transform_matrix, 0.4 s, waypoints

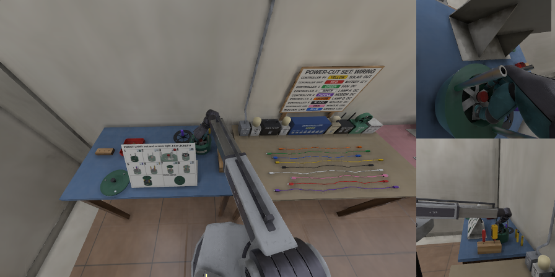R 648 425 87, 20 7 -98, -77 63 -11, 21, tips 15 20 122, 15 75 123, 6 36 87, -8 31 78, -18 32 70. Base. Camera 29 192 893, 62 17 -77, 27 -96 0
matrix: -0.608 -0.768 0.200 0.648 -0.774 0.630 0.066 0.425 -0.177 -0.115 -0.978 0.087; gripper: 0.021; thumb: 0.015 0.020 0.122; index: 0.015 0.075 0.123; middle: 0.006 0.036 0.087; ring: -0.008 0.031 0.078; little: -0.018 0.032 0.070
base: 0.000 0.000 0.000

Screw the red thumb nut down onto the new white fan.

matrix: -0.013 -0.994 0.105 0.648 -0.987 0.030 0.160 0.425 -0.163 -0.102 -0.981 0.087; gripper: 0.016; thumb: 0.014 0.025 0.122; index: 0.015 0.072 0.123; middle: 0.006 0.036 0.086; little: -0.018 0.032 0.071
